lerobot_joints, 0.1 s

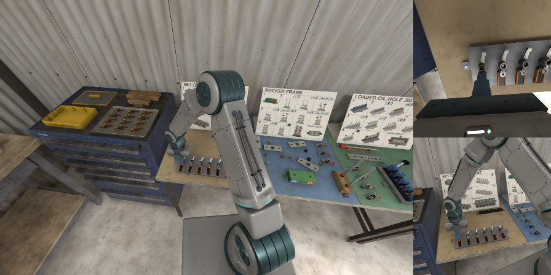R joints -16 43 19 109 -25 32 64, 475 246 48, 0 0 -100, -21 -98 0, 0. Torso joints 550. Base. Head -4 48. Camera 1 144 757, 67 -5 -74, -7 -100 0
{"j1.pos": -15.8, "j2.pos": 42.9, "j3.pos": 19.0, "j4.pos": 109.5, "j5.pos": -25.0, "j6.pos": 31.7, "j7.pos": 63.6, "grip.pos": 0, "t1.pos": 549.7, "forward.pos": 0.0, "left.pos": 0.0, "turn_left.pos": 0.0, "pan.pos": -4.1, "tilt.pos": 48.0}

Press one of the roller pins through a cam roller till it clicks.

{"j1.pos": -16.3, "j2.pos": 44.1, "j3.pos": 18.4, "j4.pos": 109.3, "j5.pos": -25.3, "j6.pos": 30.7, "j7.pos": 63.9, "grip.pos": 0, "t1.pos": 549.2, "forward.pos": 0.0, "left.pos": 0.0, "turn_left.pos": 0.0, "pan.pos": -4.1, "tilt.pos": 48.0}
